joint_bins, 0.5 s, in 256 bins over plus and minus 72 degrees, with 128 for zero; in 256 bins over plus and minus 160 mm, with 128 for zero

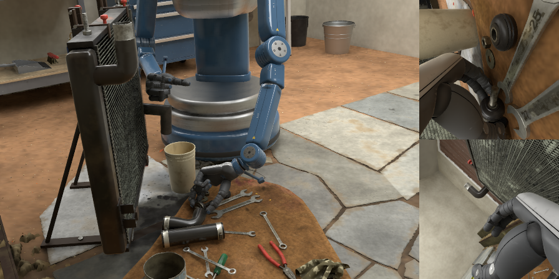R joints -18 19 -26 107 22 20 67, 549 -26 477, 47 88 7, 84 -47 26, 72, tips 22 20 176, 34 113 178, 9 113 178, -14 57 94, -31 56 85. L joints 30 11 -54 24 -51 46 -17, 702 84 35, 72 -37 -58, 53 84 13, 57, tips 20 -25 177, 33 -103 178, 9 -103 178, -14 -57 93, -30 -56 84. Torso joints 35. Camera 2071 505 942, -88 -24 -40, -24 97 -6

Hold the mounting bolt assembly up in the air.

128 128 128 128 128 128 128 135 128 128 128 128 128 128 128 128 128 128 128 128 128 128 128 128 127 128 127 128 128 128 71 128 123 127 128 130 127 128 130 127 128 128 125 128 128 125 128
